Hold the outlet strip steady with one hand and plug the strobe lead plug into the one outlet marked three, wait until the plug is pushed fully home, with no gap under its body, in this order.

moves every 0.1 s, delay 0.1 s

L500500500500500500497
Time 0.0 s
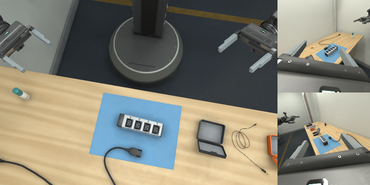C572 R416670334582507443443494418110e358683436 L570663328422507438444537574110e657680421

R503499499502501499500 L496501497501500499500
R508498497504502498491 L490503492502501496489
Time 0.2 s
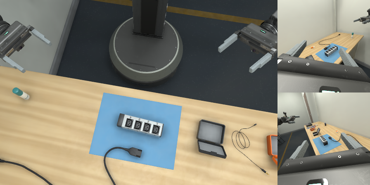C572 R416670334581507442442496419110e358683436 L569663328422508438445537575100e657679420

R513498495506503497500 L485504487502502494500
R516498493508504497500 L483506484503502493500
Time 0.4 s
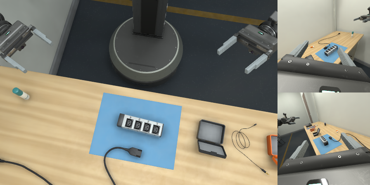C572 R418670333580508441441499419101e359684435 L566664325421512439447538576099e658674415

R518498493509505497500 L483507483503502493500e496485469
R518498494509505497494 L482507483503502492492e487503464
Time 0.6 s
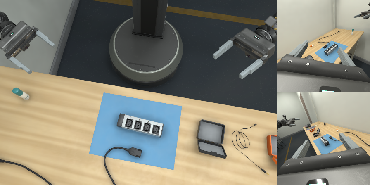C572 R422669331578510439438505422101e360684433 L563666322421517441450539577099e658670409

R521498493510505496500 L479508481504502491500e476519454
R523497491512506495500 L475509478505502489500e467522445
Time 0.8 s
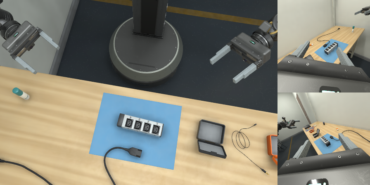C572 R426669330577512437436512424095e361685431 L559667318422523442454540579091e654673400

R526497490513507495493 L471510475506503488491e463513441
R530497489515508494500 L467510471506504486500e458500437
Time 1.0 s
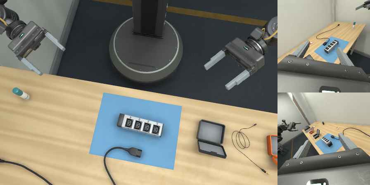C572 R432668328574516434433522429088e363686426 L553669313423532445459540582082e646677388

R534496488517509493493 L464511469507504485493
R536496487517509492500 L462512467507504484500
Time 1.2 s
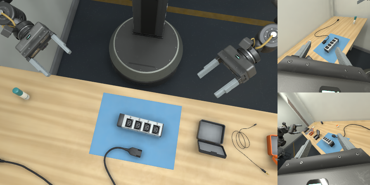C572 R439668326571520432430533437081e366686420 L546672307425542449465540585075e637676375

R536495487516510492494 L462512467507504483496e452467445
R536496488516511491500 L462512467507505483500e456456453
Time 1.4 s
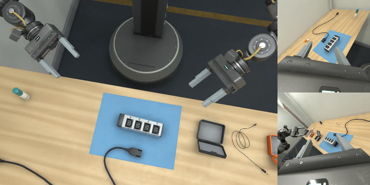C572 R446667323567524430428544446075e370685413 L538675300429553454473539588071e626670363

R536495488516512491493 L463511467507505484497e454450458
R535496488515512491500 L464512467508505485500e451451465
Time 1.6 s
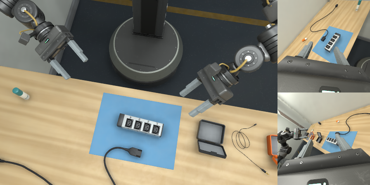C572 R453666320563528427428555458068e375684405 L530677293434563460481537591068e617660355

R536495487515513491494 L463512467508505485500e441450467
R535496487515513491500 L463512467508506485500e432449473
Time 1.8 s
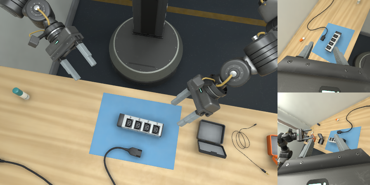C572 R461665317558531425428563471062e380681397 L523680286440572467489533594068e606650348

R535495488515512491500 L463512468508506486495e422448479
R527496491511510493500 L472508474506504489500e431455489
